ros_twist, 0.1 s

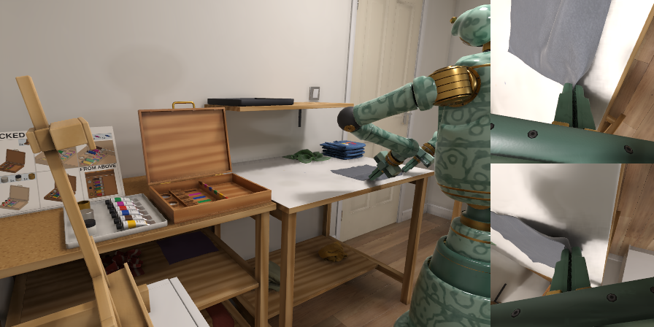R 398 -174 30, 42 57 -71, -86 0 -51, 2. L 399 78 28, 67 1 -74, -74 0 -67, 3. Base. Camera -409 1245 397, 83 -51 -23, -52 -85 0

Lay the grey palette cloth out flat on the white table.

right_twist: {linear: {x: 0.001, y: -0.036, z: 0.000}, angular: {x: 0.00, y: 0.00, z: 0.00}}
right_gripper: {position: 0.003}
left_twist: {linear: {x: -0.008, y: 0.005, z: -0.010}, angular: {x: 0.00, y: 0.00, z: 0.00}}
left_gripper: {position: 0.003}
cmd_vel: {linear: {x: 0.000, y: 0.000}, angular: {z: 0.00}}
